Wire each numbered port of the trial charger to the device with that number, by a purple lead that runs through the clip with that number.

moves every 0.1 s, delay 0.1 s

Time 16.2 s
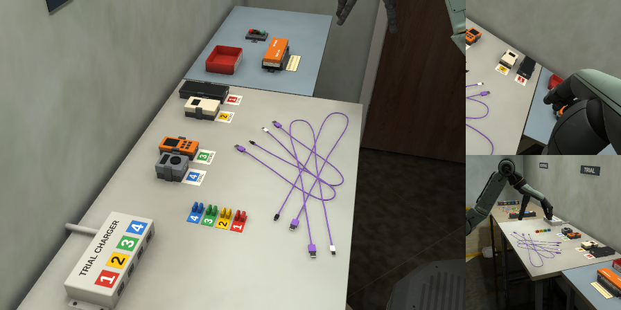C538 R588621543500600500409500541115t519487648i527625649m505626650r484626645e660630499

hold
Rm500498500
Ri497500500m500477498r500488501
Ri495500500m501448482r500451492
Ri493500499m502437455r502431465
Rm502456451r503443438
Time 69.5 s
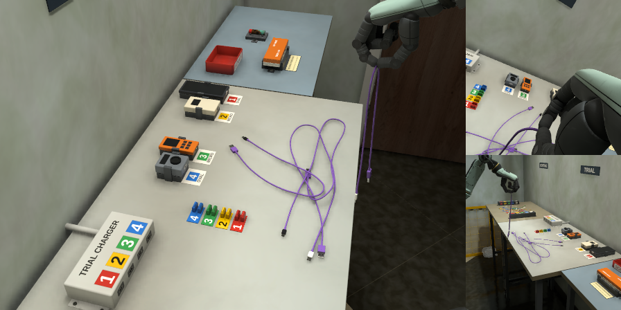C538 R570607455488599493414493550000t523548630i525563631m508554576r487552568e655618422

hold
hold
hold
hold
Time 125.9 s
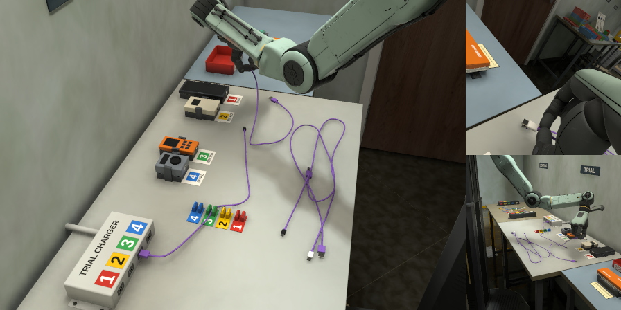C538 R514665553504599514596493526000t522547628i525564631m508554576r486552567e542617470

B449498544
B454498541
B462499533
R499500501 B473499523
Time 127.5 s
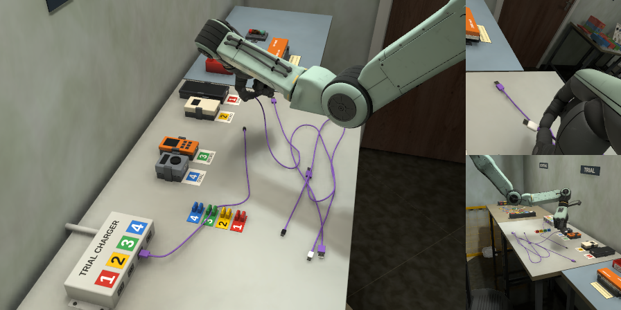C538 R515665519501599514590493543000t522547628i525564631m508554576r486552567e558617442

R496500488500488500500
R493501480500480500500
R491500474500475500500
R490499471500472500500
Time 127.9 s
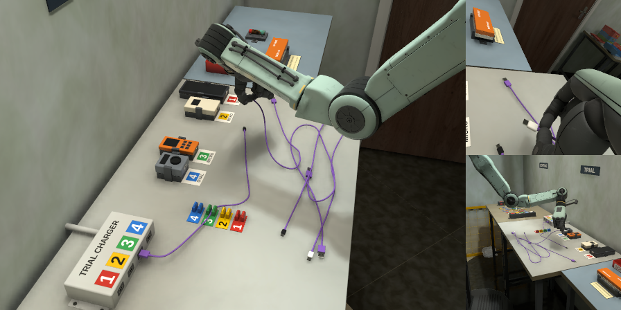C538 R513665514498599514581493558000t522547628i525564631m508554576r486552567e562622436

R490500471500470500500
R489501471500470500500
R489500470500470501500
R488500470500470501500
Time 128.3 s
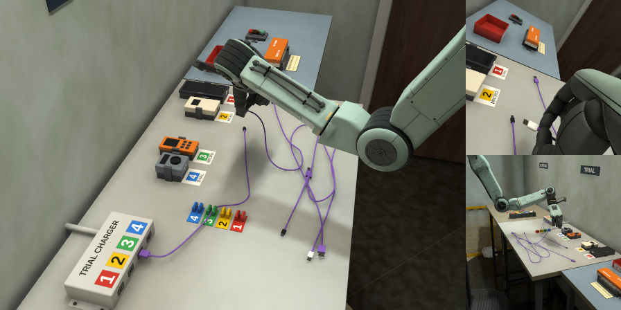C538 R508665501493599512547493588000t522547628i525564631m508554576r486552567e574630424

R488500470500470501500
R488500471500470501500
R489501471500470500500
R489501473500472500500
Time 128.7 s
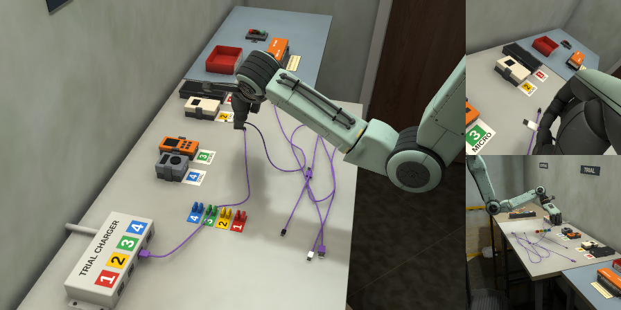C538 R503665488488599507503493600000t522547628i525564631m508554576r486552567e586635416

R490500477499476501500
R493500483499483501500
R495500489499489501500
R498501495499494500500
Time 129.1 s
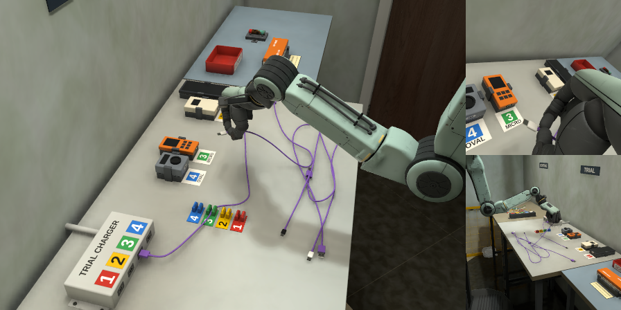C538 R498664477486599503468493594000t522547628i525564631m508554576r486552567e594637412

hold
hold
R498505498501506501500
R495511495501512501500
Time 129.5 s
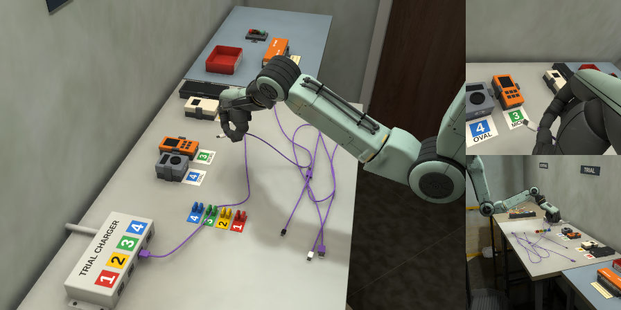C538 R498665476486599502462493592000t522547628i525564631m508554576r486552567e594637412

R492518491502518499500
R489522489503523499500
R488526488504527499500
R487527488504528498500
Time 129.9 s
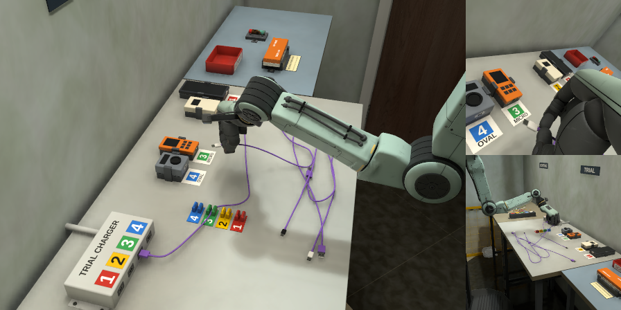C538 R495672473488599508488490599000t522547628i525564631m508554576r486552567e590636411

R486524490503525498500
R485522492502521499500
R484518496501516499500
R482513500500508499500
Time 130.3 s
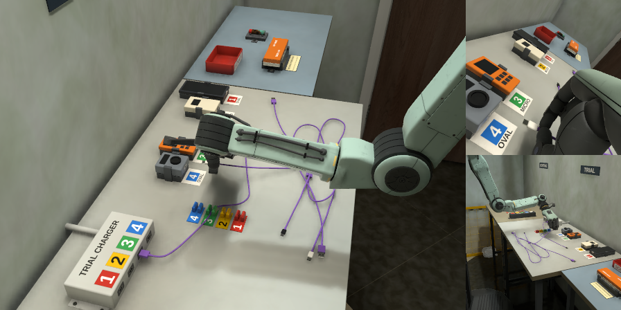C538 R489683469495598517525485596000t522547628i525564631m508554576r486552567e573632412

R482508503
R486504504500500500500
R492501503
hold
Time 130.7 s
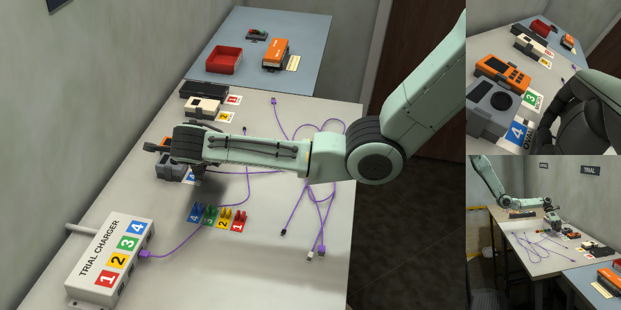C538 R482687470497598518532484593000t522547628i525564631m508554576r486552567e562627414

hold
hold
hold
R498500500497501501500
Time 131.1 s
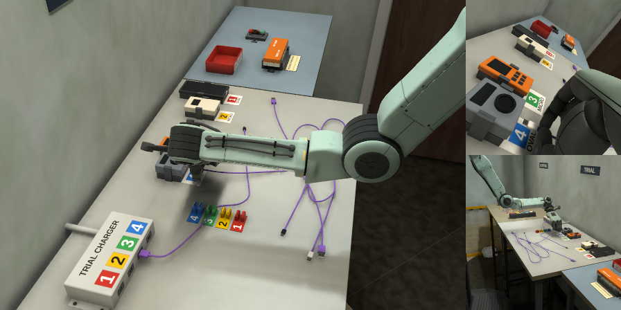C538 R481687470497598518532484593000t522547628i525564631m508554576r486552567e561626414

R496499501495501502500
R496499501496500501500
R497500501
R497500501500500500500
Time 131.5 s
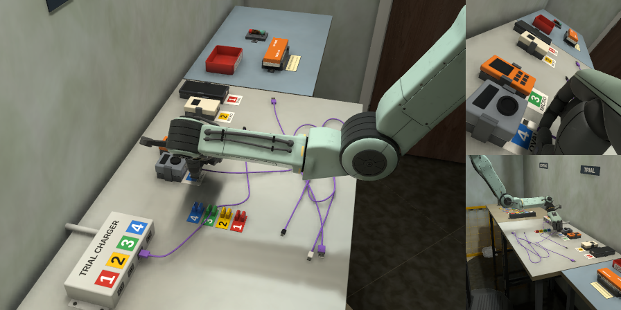C538 R480687470495599513533489594000t522547628i525564631m508554576r486552567e560626415

R497500500
R497500500
R496499500
R496499501
